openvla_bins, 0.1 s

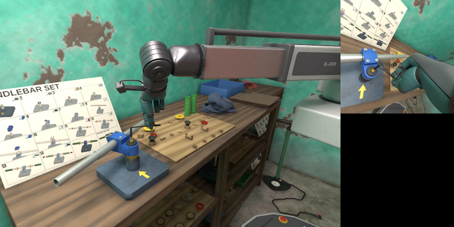R -62 33 623, 7 93 37, -27 -33 90, 0, tips 15 39 122, 24 55 121, 7 54 123, -8 29 64, -17 31 57. Base. Camera 433, 2 -93 -36

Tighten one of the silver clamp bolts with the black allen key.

126 126 128 126 123 122 0 128 128 128 128 128 128 128 128 128 128 128 128 128 128 128 128 128 128
